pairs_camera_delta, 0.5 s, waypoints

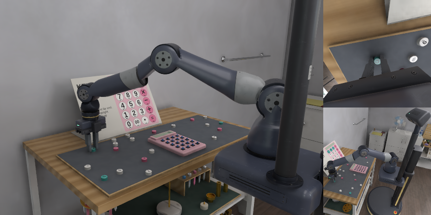R -276 159 1135, -1 97 26, 66 -19 73, 20. Base. Camera 474, 1 -97 -26

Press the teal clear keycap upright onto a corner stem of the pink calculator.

position x=+16 y=-36 z=-6 rotation rx=+0.0 ry=+7.6 rz=+2.0 grip=-20
